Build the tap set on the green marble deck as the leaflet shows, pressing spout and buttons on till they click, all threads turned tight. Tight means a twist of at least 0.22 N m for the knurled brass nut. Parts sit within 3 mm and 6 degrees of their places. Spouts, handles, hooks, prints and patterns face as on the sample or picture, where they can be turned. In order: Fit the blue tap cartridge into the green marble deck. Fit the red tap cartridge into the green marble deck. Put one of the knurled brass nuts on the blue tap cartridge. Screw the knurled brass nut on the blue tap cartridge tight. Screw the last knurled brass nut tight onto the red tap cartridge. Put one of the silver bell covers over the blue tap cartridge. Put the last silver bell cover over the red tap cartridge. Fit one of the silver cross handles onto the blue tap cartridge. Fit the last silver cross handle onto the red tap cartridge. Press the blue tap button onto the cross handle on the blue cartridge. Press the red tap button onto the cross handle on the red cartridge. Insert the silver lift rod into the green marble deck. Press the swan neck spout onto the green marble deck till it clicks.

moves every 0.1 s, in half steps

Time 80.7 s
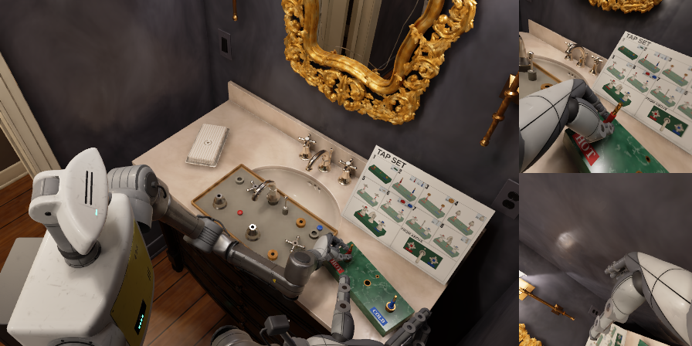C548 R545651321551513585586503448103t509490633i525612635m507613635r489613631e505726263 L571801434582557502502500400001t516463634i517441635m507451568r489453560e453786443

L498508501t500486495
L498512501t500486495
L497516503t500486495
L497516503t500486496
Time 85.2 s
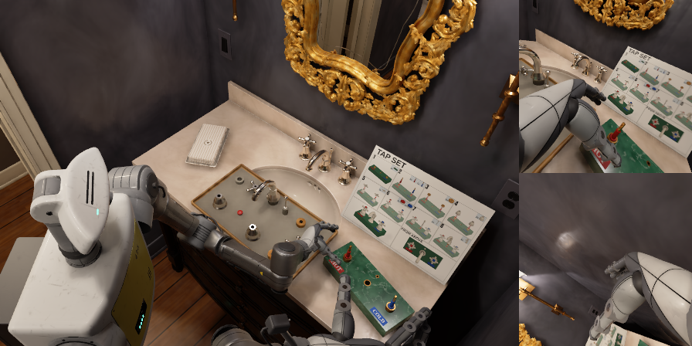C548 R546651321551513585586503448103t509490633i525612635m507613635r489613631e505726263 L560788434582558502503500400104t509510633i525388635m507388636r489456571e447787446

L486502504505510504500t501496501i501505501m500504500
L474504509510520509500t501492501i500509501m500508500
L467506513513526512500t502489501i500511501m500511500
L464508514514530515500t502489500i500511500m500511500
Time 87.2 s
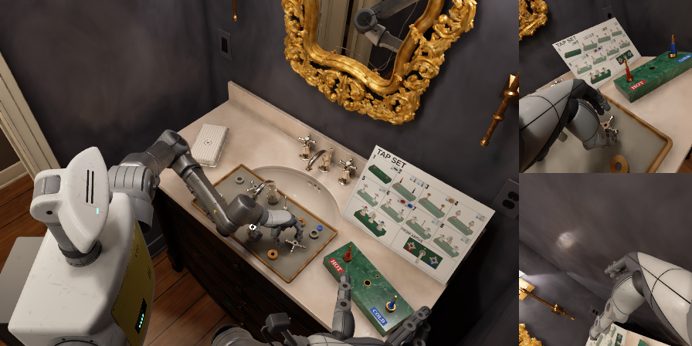C548 R546651322551513585586503448103t509490633i525612635m507613635r489613631e505726263 L524800445524596484411515458045t514480634i525419635m507419636r489456571e423747502

L464508510516530515500e507440531
L464510508516530517500e512440529
L465508506514530517500
L467508507514530515500
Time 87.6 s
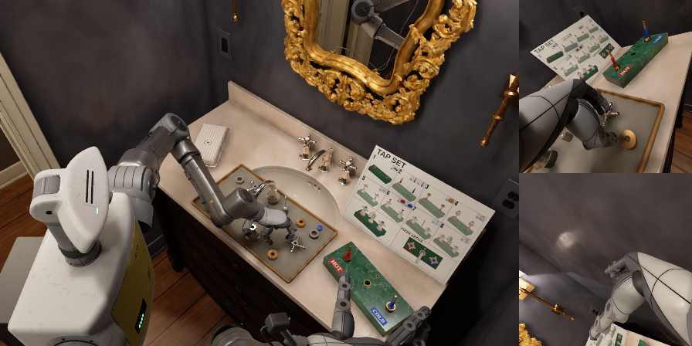C548 R546650322551513585586503448103t509490633i525612635m507613635r489613631e505726263 L516803447510599492402508481045t514480634i525419635m507419636r489456571e425735508

L469508507514528515500
L471506506510524514500
L482502503506514508500
hold
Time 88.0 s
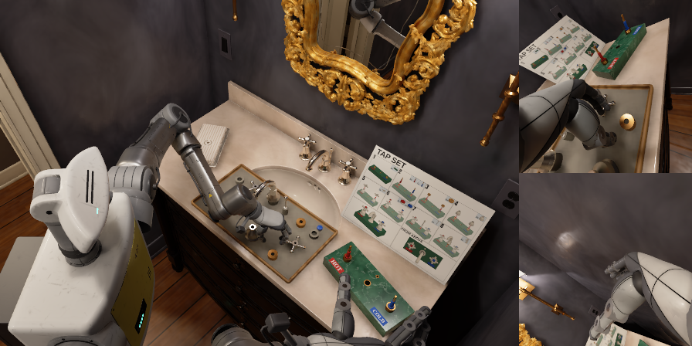C548 R546651322551513585586503448103t509490633i525612635m507613635r489613631e505726263 L510805449500600500400500498045t514480634i525419635m507419636r489456571e426727511

hold
L499498498
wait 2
L497498497
L497498495
hold
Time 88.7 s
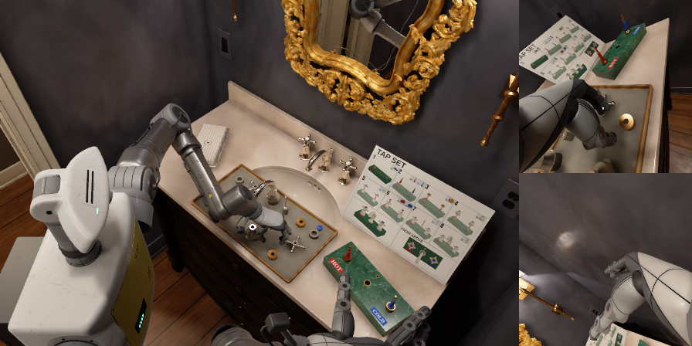C548 R546651322551513585586503448103t509490633i525612635m507613635r489613631e505726263 L510805449500600499400500498045t514480634i525419635m507419636r489456571e426727510

hold
hold
L500508487
L499520477
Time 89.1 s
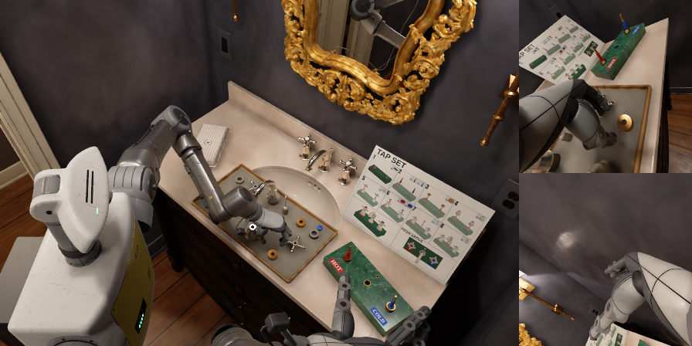C548 R546650322551513585586503448103t509490633i525612635m507613635r489613631e505726263 L510806448500600499400500498045t514480634i525419635m507419636r489456571e427729510

L498528472
L498532472
L498530480502500499500
L499524489
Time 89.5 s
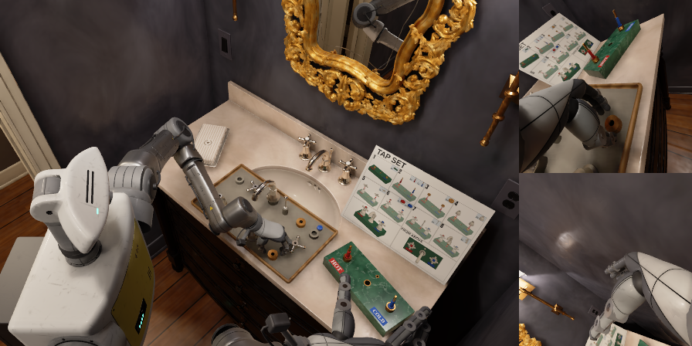C548 R546651322551514585586503448103t509490633i525612635m507613635r489613631e505726263 L510813443500600500400500498045t514480634i525419635m507419636r489456571e427738506

L497522495
L497520497
L497512497
L498504499
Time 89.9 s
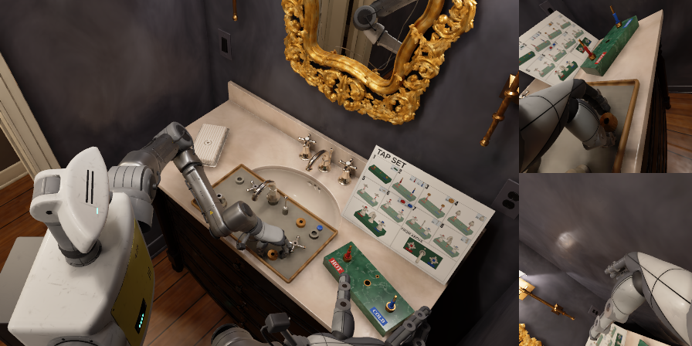C548 R546650322551513585586503448103t509490633i525612635m507613635r489613631e505726263 L510817442500600500400500498045t514480634i525419635m507419636r489456571e427741505

hold
Lt500498500i500502500m500502500
Lt501495500i500505500m500506500
Lt501492500i500508500m500509500
Lt502490500i500510500m500506500
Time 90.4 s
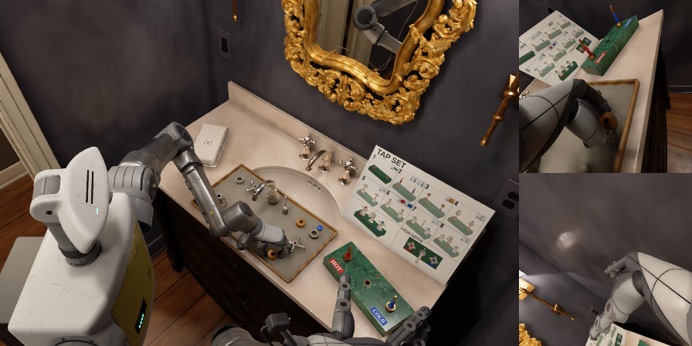C548 R546651322551513585586503448103t509490633i525612635m507613635r489613631e505726263 L510817443500600500400500498033t515474634i525425635m507426636r489456571e427742505

Lt501496500i500505500m500506500
Lt500501500i500501500m500502500
Lt500493498i499503499m500505498r500500499
Lt501483496i499507498m499508497r500500497
Lt502477493i499510497m499510495
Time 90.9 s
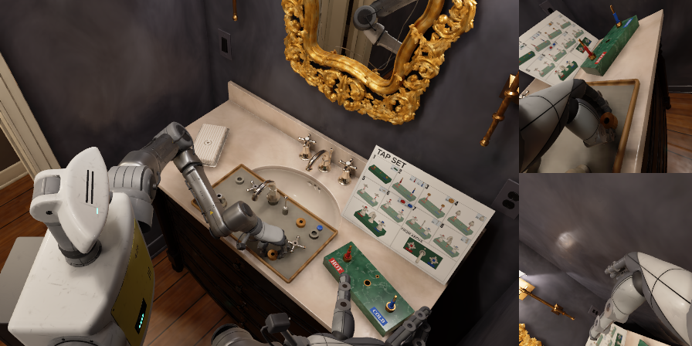C548 R546651322551513585586503448103t509490633i525612635m507613635r489613631e505726263 L510817443500600500400500498029t515473634i525428635m507428635r489456570e427742505

Lt502479494m499510496r500500497
Lt502479494i499511497m500511496r500500497
Lt502479494r500500497
Lt502479494r500500497
